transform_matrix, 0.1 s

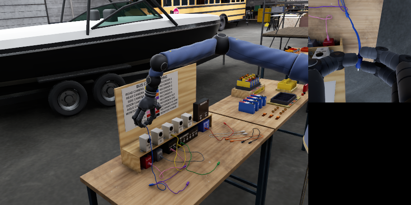R 974 -101 394, 25 9 -97, 50 84 20, 3, tips 0 -14 159, 15 9 160, -15 13 161. Base. Camera 553 1134 1012, 26 -90 -35, -97 -26 -5
matrix: -0.830 0.500 0.248 0.974 0.533 0.842 0.085 -0.101 -0.166 0.203 -0.965 0.394; gripper: 0.003; thumb: 0.000 -0.014 0.159; index: 0.015 0.009 0.160; middle: -0.015 0.013 0.161
base: 0.000 0.000 0.000

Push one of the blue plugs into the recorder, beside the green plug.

matrix: -0.833 0.490 0.258 0.978 0.528 0.843 0.103 -0.101 -0.167 0.222 -0.961 0.456; gripper: 0.001; thumb: 0.000 0.000 0.150; index: 0.015 -0.001 0.154; middle: -0.015 -0.001 0.153
